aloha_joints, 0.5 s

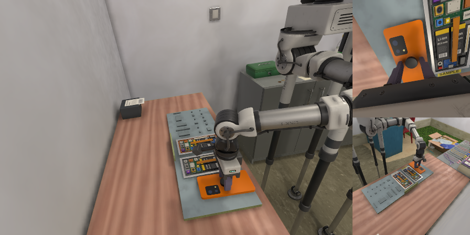R joints -93 95 102 115 91 77 -21, 595 259 36, 0 0 -100, -3 -100 0, 43. Torso joints 688. Base. Camera 750 642 544, -5 -85 -53, -99 12 -11
[-1.616, 1.651, 1.780, 2.015, 1.587, 1.349, -0.362, 0.39, 0.688, 0.000, 0.000, 0.000]

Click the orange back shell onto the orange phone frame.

[-1.616, 1.649, 1.784, 2.014, 1.591, 1.347, -0.362, 0.20, 0.688, 0.000, 0.000, 0.000]
